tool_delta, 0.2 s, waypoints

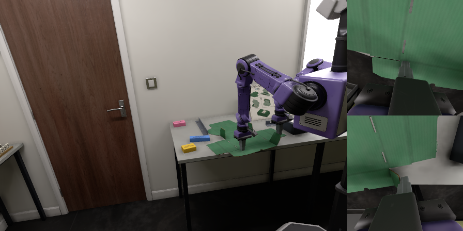R 621 630 1197, 1 100 0, 95 -1 31, 0. L 365 680 1128, -1 100 0, 95 1 31, 0. Base. Camera 695, -3 35 94, 100 10 0

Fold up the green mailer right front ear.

R502457495500500500500 L499501506499500500501 B500500500
